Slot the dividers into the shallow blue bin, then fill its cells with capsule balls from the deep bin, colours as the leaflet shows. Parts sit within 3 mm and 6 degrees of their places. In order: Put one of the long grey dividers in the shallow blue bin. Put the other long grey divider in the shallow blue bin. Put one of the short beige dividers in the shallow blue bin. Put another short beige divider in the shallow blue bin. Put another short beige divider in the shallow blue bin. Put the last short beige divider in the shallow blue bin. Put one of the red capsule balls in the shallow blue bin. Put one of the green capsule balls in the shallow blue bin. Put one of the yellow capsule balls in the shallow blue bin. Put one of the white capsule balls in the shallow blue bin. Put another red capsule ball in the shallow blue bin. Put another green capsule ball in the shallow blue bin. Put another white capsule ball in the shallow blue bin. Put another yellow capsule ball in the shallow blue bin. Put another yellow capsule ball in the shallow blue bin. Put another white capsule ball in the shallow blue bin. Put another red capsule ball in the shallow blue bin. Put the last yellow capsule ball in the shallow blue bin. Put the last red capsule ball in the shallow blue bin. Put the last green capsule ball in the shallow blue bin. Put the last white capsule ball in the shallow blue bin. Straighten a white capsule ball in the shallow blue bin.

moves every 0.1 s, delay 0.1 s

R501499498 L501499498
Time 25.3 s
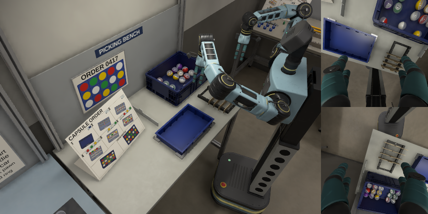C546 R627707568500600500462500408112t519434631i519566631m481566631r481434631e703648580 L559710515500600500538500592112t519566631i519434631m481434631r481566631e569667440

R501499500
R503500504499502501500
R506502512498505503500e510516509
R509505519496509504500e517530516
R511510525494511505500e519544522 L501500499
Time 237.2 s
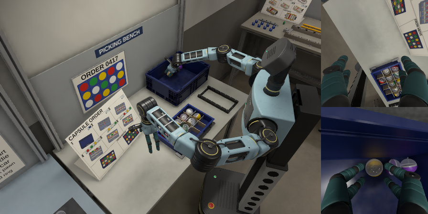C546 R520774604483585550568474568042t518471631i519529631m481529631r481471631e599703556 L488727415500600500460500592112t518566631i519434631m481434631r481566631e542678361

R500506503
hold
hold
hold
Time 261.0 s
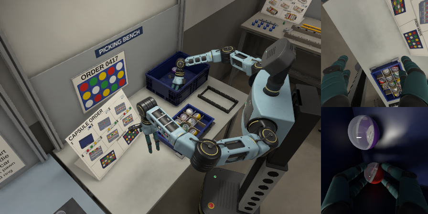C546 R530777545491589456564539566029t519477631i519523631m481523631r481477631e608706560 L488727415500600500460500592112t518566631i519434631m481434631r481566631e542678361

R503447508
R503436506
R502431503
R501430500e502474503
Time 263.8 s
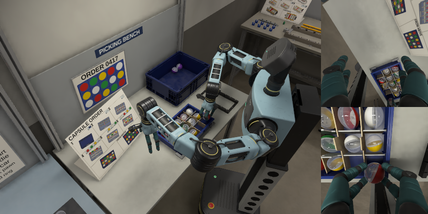C546 R572767488499600500566501575029t519477631i519523631m481522631r481477631e601699558 L488727415500600500460500592112t518566631i519434631m481434631r481566631e542678361

hold
R501500500
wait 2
R501508501
R500515501501499500500
R501518501
R501515501
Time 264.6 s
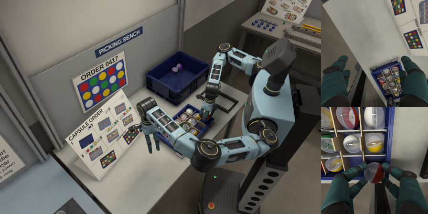C546 R572769488500600500566501575029t519477631i519523631m481522631r481477631e601700558 L488727415500600500460500592112t519566631i519434631m481434631r481566631e542678361

R501509500500500500500
R501504500
hold
hold
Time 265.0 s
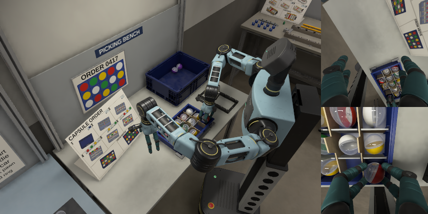C546 R572773489500600500566500575029t519477631i519523631m481522631r481477631e601702557 L488727415500600500460500592112t518566631i519434631m481434631r481566631e542678361

hold
Rt499504499i501493498m501493498r501506498
Rt501500500i500499500m500499500r500499500
Rt500498500i500502500m500502500r500498500
Rt500496500i500504500m500504500r500496500
Rt499495500i500506500m500506500r500495500
Rt499495500m500506500r500495500
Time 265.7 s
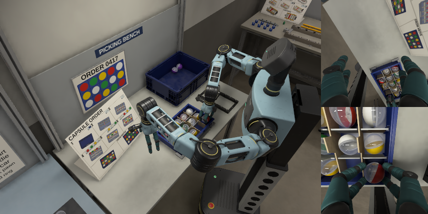C546 R572773489500600500566500575036t519474631i519526631m481525631r481474631e601702557 L488727415500600500460500592112t519566631i519434631m481434631r481566631e542678361

Rt500497500i500503500m500503500r500498500
Rt500499500
R501487501m500501500
R500465502
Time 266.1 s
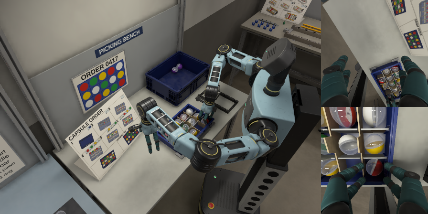C546 R572773488500600500566500575043t519470631i519529631m481529631r481471631e601702557 L488727415500600500460500592112t518566631i519434631m481434631r481566631e542678361

R497450511499504500500
R491450526498512501500
R486458541496519502500
R482464551495523502500
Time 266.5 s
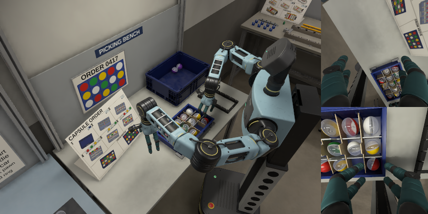C546 R570759493499600499571502571043t519470631i519529631m481529631r481471631e604696560 L488727415500600500460500592112t519566631i519434631m481434631r481566631e542678361

R480467557494525503500
R480468558494525503500
R478470557494525503500
R477474555495525503500
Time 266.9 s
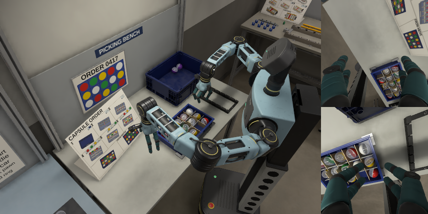C546 R563748511495600492587508548043t519470631i519529631m481529631r481471631e620693566 L488727415500600500460500592112t518566631i519434631m481434631r481566631e542678361

R474479553495525503500
R471485550495525503500e511495501
R469490547495525503500
R467495545495525503500
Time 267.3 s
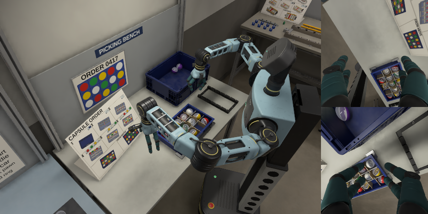C546 R554742528489599488597513522043t519470631i519529631m481529631r481471631e629691568 L488727415500600500460500592112t518566631i519434631m481434631r481566631e542678361

R466499542495526503500
R465503540495526503500
R462510539495526504500
R458517538495525504500
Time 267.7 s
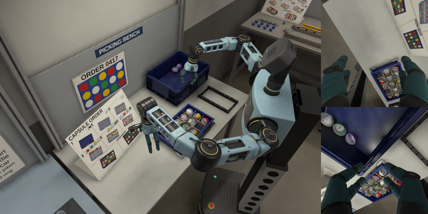C546 R543741542483597485598516493043t519470631i519529631m481529631r481471631e627691568 L488727415500600500460500592112t519566631i519434631m481434631r481566631e542677361

R454526536495525504500
R451534533495525504500
R450539531496526504500e460512488
R449542530496526504500e457514484
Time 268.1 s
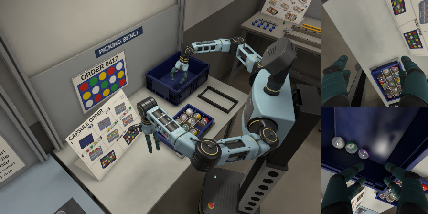C546 R527750553476596484592518465043t519471631i519529631m481529631r481471631e619693566 L488727415500600500460500592112t518566631i519434631m481434631r481566631e542677361

R449542529496526504500e454515480
R449543529496526504500
R458535524497521504500
R473522515499514503500
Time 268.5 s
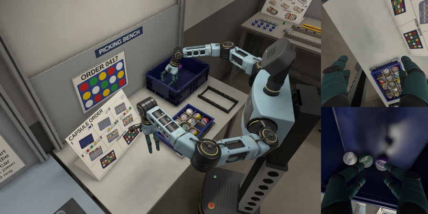C546 R511763564469594486578517440043t519471631i519529631m481529631r481471631e605698560 L488727415500600500460500592112t518566631i519434631m481434631r481566631e542678361

hold
R497503500
hold
hold
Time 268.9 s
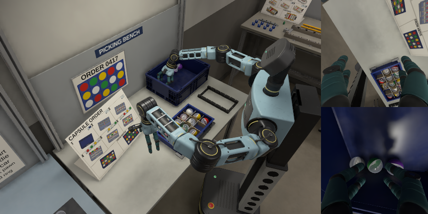C546 R506767566466593489572518433043t519471631i519529631m481529631r481471631e598701556 L488727415500600500460500592112t519566631i519434631m481434631r481566631e542678361

hold
hold
R501500498
hold
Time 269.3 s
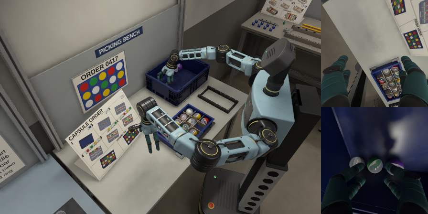C546 R505767566466593489572518433043t519471631i519529631m481529631r481471631e598701556 L488727415500600500460500592112t518566631i519434631m481434631r481566631e542678361

R501499498
R501499498
hold
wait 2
R498511498
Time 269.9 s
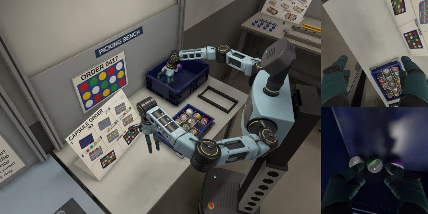C546 R505767566466593489572518433043t519471631i519529631m481529631r481471631e598701556 L488727415500600500460500592112t518566631i519434631m481434631r481566631e542678361

R494523497499500500500
R492528496
R492525496
R496516497
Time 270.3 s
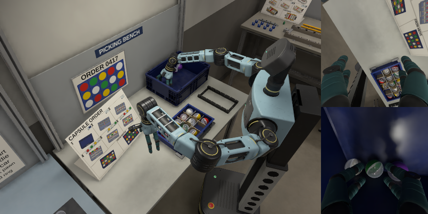C546 R503774565466593488572517433043t519471631i519529631m481529631r481471631e595704553 L488727415500600500460500592112t519566631i519434631m481434631r481566631e542678361

R499508498
hold
hold
hold
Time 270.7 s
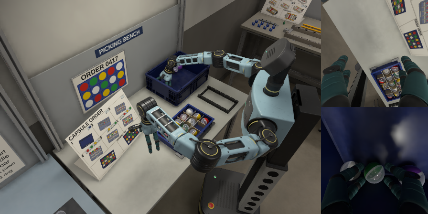C546 R502777565466593488572517433043t519471631i519529631m481529631r481471631e593706550 L488727415500600500460500592112t518566631i519434631m481434631r481566631e542678361

hold
hold
hold
R502498500
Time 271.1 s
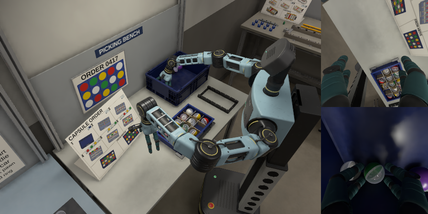C546 R502777565466593488572517433043t519471631i519529631m481529631r481471631e593707550 L488727415500600500460500592112t518566631i519434631m481434631r481566631e542678361

hold
R502498500
hold
hold
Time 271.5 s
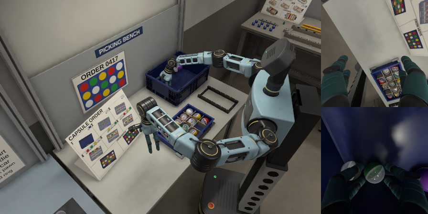C546 R502777565466593488572517433043t519471631i519529631m481529631r481471631e593706550 L488727415500600500460500592112t518566631i519434631m481434631r481566631e542678361

hold
hold
hold
hold
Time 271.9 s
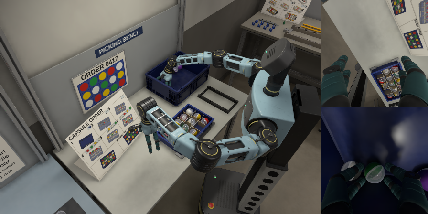C546 R502777565466593488572517433043t519471631i519529631m481529631r481471631e593706551 L488727415500600500460500592112t519566631i519434631m481434631r481566631e542678361

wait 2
Rt500504500i500495500m500495500r500504500
Ri500497500m500497500r500502500
Rt500504499i500493499m500493499r500507499
Rt500505500i500495500m500495500r500505500
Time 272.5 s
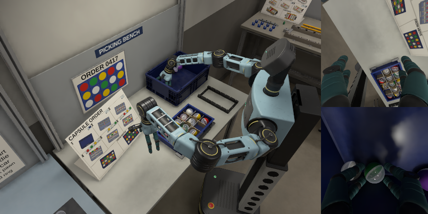C546 R502777565466593488572517433038t519473631i519527631m481527631r481473631e593706551 L488727415500600500460500592112t518566631i519434631m481434631r481566631e542678361

Ri500495500m500495500
Rt500499500i500500501m500500501r500499500
Rt500501500i500495499m500495499r500505499
Rt500505498i500490497m500490497r500510497
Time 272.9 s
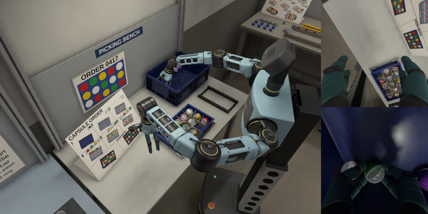C546 R502777565466593488572517433032t519476631i519524631m481524631r481475631e593706551 L488727415500600500460500592112t518566631i519434631m481434631r481566631e542678361

R502497499t500508497i500486495m500487495r500514496
R505478500t500508498i500488496m500488496
R508455501
R508436502
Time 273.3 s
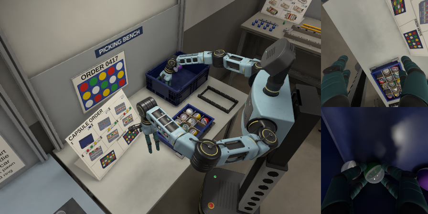C546 R502776565466593488572517433029t519477630i519522631m481522630r481477631e593706551 L488727415500600500460500592112t518566631i519434631m481434631r481566631e542678361

R507427500
R506425495
R508428489500499500500
R513442480502493499500
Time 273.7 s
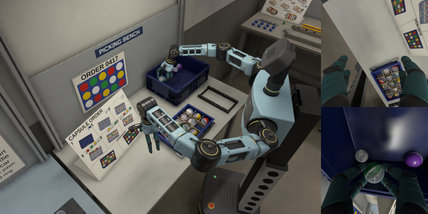C546 R504755565466593489572518433029t519477630i519522631m481522630r481477631e599696557 L488727415500600500460500592112t518566631i519434631m481434631r481566631e542678361

R518459472503485498500
R524476464505479497500
R528488457505476496500
R531495452505474496500
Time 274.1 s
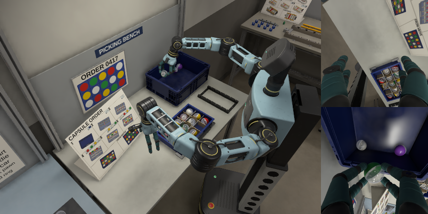C546 R509739558468594488579519442029t519477630i519522631m481522630r481477631e603690560 L488727415500600500460500592112t518566631i519434631m481434631r481566631e542678361

R533498450505474496500
R534499449505474496500
R534499448505474496500
R534501449506474496500e505496502
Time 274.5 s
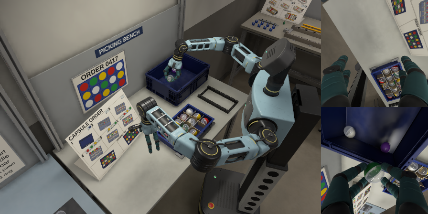C546 R519738543475596486593519468029t519477630i519522631m481522630r481477631e608690562 L488727415500600500460500592112t518566631i519434631m481434631r481566631e542678361

R533502449506474497500e500496500
R534506449505474496500e498496499
R534511449505474496500
R534518448505474496500
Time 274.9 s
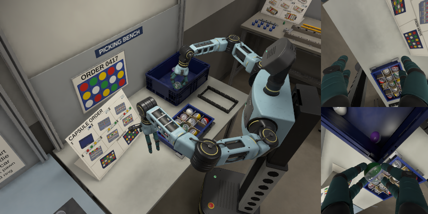C546 R529739526482598487598518496029t519477630i519522631m481522630r481477631e610688563 L488727415500600500460500592112t519566631i519434631m481434631r481566631e542678361

R534525448505474496500
R534529448505474496500
R534532449505474497500
R534533449506475497500
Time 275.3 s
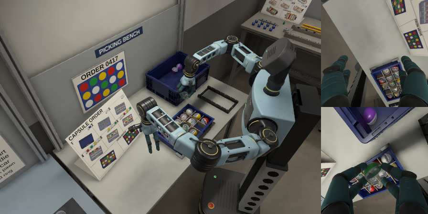C546 R540746510489599489596513525029t519477630i519522631m481522630r481477631e607689562 L488727415500600500460500592112t519566631i519434631m481434631r481566631e542678361

R534533449506475497500
R534533449505475497500
R533533449505475497500e467510477
R533533449505475497500
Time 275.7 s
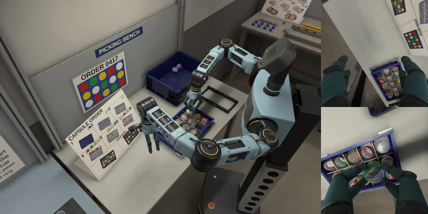C546 R550757494495600494585507552029t519477630i519522631m481522630r481477631e599693557 L488727415500600500460500592112t518566631i519434631m481434631r481566631e542678361

R532531451505475497500
R525523464504482498500
R515513480502489499500
hold
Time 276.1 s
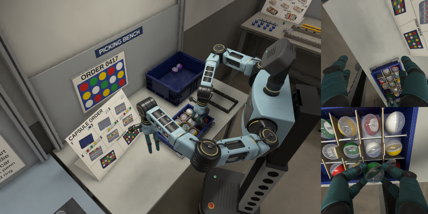C546 R560767478499600500569501573029t519477630i519522631m481522630r481477631e588696548 L488727415500600500460500592112t518566631i519434631m481434631r481566631e542678361

hold
hold
hold
hold
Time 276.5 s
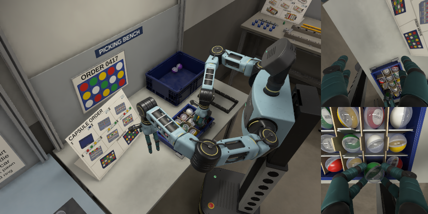C546 R562768477499600500566500575029t519477630i519522631m481522630r481477631e587697547 L488727415500600500460500592112t519566631i519434631m481434631r481566631e542678361

hold
hold
R501500501
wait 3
R501510501
R502519501
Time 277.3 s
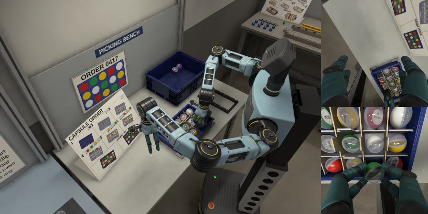C546 R561768477500600500566500575029t519477630i519522631m481522630r481477631e587697547 L488727415500600500460500592112t518566631i519434631m481434631r481566631e542678361

R502522501500501499500
R502518501
R501511501
hold
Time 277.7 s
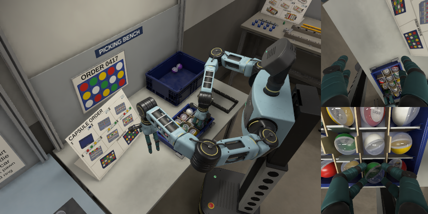C546 R562775477501600500567500575029t519477630i519522631m481522630r481477631e587700546 L488727415500600500460500592112t518566631i519434631m481434631r481566631e542678361

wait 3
Rt500503499i500495498m500495498r500507498
Rt500499500i500499500m500501500r500499500
Rt500498500i500502500m500502500r500498500
Rt500496500i500504500m500504500r500496500
Rt500496500r500496500
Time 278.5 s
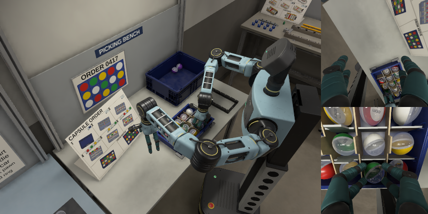C546 R562776477501600500567500575032t519475630i519523631m481523630r481475631e587701546 L488727415500600500460500592112t518566631i519434631m481434631r481566631e542678361

Rr500497500
Rt500499500r500499500
hold
R501487500
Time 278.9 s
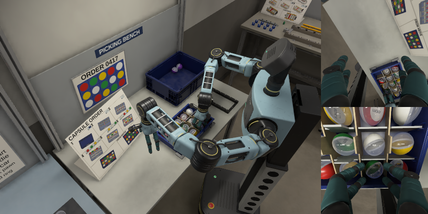C546 R562776477501600500567500575039t519472630i519526631m481526630r481472631e587701546 L488727415500600500460500592112t518566631i519434631m481434631r481566631e542678361

R500466501
R495451509499503502500i500502500m500502500
R487451523498510504500t500499500r500499500
R478459537496516506500
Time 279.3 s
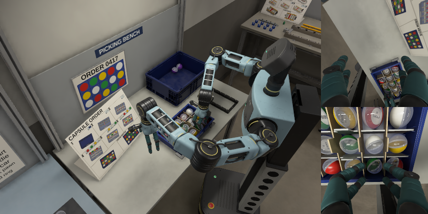C546 R561768478500600500567500574039t519472630i519527631m481527630r481472631e588697548 L488727415500600500460500592112t519566631i519434631m481434631r481566631e542678361

R472466546495521507500
R469468550495523507500i500501500e535486525
R468470551495523508500t499500501m500501501
R468471551495523508500
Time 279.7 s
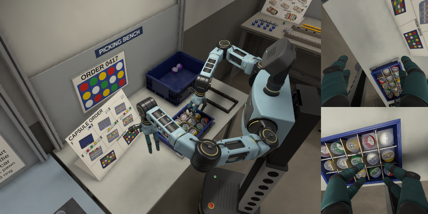C546 R553755490492600495580509559041t519471630i519528631m481528630r481471631e598692557 L488727415500600500460500592112t518566631i519434631m481434631r481566631e542678361

R468473552496523508500
R470477553496524508500
R472482554495524508500
R474488555495523508500
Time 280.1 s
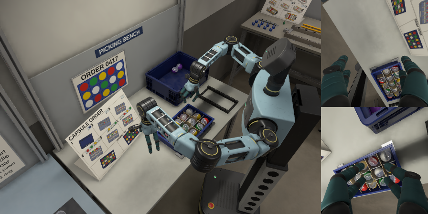C546 R542747507483598493591519536042t518471631i519529631m481529631r481471631e608690562 L488727415500600500460500592112t518566631i519434631m481434631r481566631e542678361

R476493556495523508500
R477497557496523508500
R477499557496524509500
R477500557496524509500
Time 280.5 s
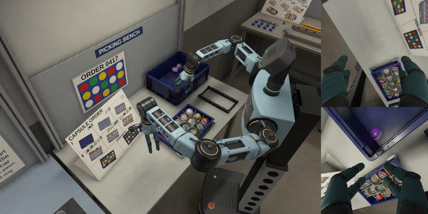C546 R533744525473596493595528510042t518471631i519529631m481529631r481471631e616690565 L488727415500600500460500592112t519566631i519434631m481434631r481566631e542678361

R478500557496523509500e509501502
R478500557495523508500
R478500556495523508500
R477500555495524508500
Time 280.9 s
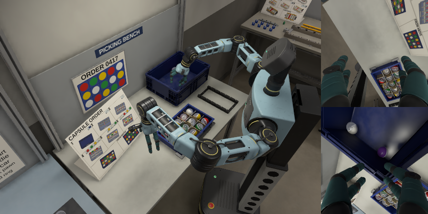C546 R525744543463593496592536484042t518471631i519529631m481529631r481471631e620691566 L488727415500600500460500592112t518566631i519434631m481434631r481566631e542678361

R477502554496524509500
R475508549496523509500
R472517544496521508500
R468529534497519507500
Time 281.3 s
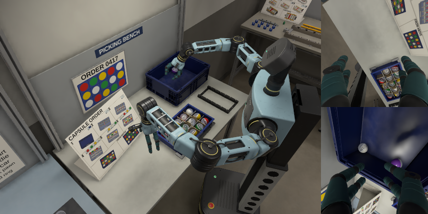C546 R517744561455589502581542459042t518471631i519529631m481529631r481471631e619692566 L488727415500600500460500592112t518566631i519434631m481434631r481566631e542678361

R464542524498516506500
R461552514498513505500
R460557508498511504500
R467549503499509504500
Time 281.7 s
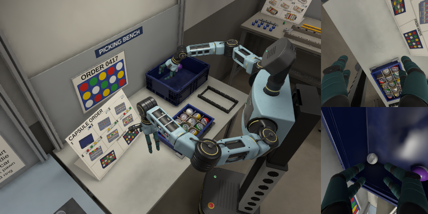C546 R506756572450586507569544442042t518471631i519529631m481529631r481471631e609697562 L488727415500600500460500592112t519566631i519434631m481434631r481566631e542678361

R480532500
hold
hold
hold
